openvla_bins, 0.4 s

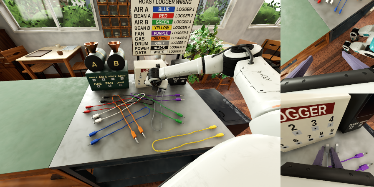R 132 -30 729, 24 24 94, 92 25 -29, 26. L -468 248 144, 10 58 81, 93 23 -28, 128. Base. Head -29 40. Camera 1303, 0 -77 -64

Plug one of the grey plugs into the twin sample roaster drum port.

127 127 125 129 128 128 0 128 128 128 128 128 128 255 128 128 128 128 128
